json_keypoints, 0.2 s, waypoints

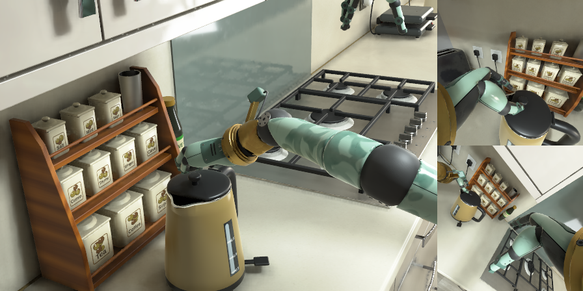R 418 -131 462, 0 0 -100, 100 0 0, 81, tips 13 -10 103, 18 89 104, 3 90 105. L 637 117 258, 51 -52 -68, -72 -70 0, 23, tips 13 -14 105, 13 -64 105, 5 -37 62. Camera 135 859 700, 48 -78 -41, -86 -51 -5
{"right": {"points": [417.9, -130.5, 582.2, 367.3, -130.6, 462.4, 467.9, -130.6, 462.1], "thumb": [12.6, -10.3, 103.3], "index": [17.8, 89.0, 104.3], "middle": [3.4, 89.6, 105.3]}, "left": {"points": [576.1, 179.4, 340.2, 621.6, 101.6, 258.0, 652.5, 131.6, 258.0], "thumb": [12.8, -14.5, 104.5], "index": [12.7, -63.8, 105.2], "middle": [5.1, -36.6, 62.3]}}

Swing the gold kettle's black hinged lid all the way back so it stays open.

{"right": {"points": [418.2, -130.6, 582.1, 367.5, -130.7, 462.3, 468.1, -130.7, 462.0]}, "left": {"points": [582.4, 174.0, 326.4, 627.8, 96.2, 244.2, 658.7, 126.2, 244.1], "thumb": [12.9, -14.3, 104.5], "index": [12.6, -64.0, 105.2], "middle": [5.0, -36.6, 61.7]}}
